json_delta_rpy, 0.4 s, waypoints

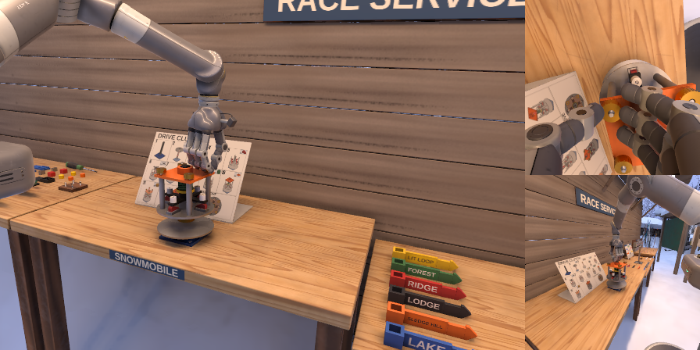R 622 -194 236, 0 0 -100, -95 30 0, 18, tips 0 -23 177, 30 18 178, 0 18 178, -30 17 178. Base. Camera -290 -714 496, 90 34 -27, 36 -93 5

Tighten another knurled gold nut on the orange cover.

{"arm": {"position": {"x": 1.2, "y": 3.6, "z": -3.9}, "rotation": {"roll": -0.4, "pitch": 0.1, "yaw": -50.9}, "grip": 0.03, "thumb": {"thumb_x": 0.0, "thumb_y": 5.3, "thumb_z": -2.1}, "index": {"index_x": 0.0, "index_y": -0.1, "index_z": 0.2}, "middle": {"middle_x": 0.0, "middle_y": -4.6, "middle_z": -1.0}, "ring": {"ring_x": 0.0, "ring_y": 1.1, "ring_z": 0.5}}}
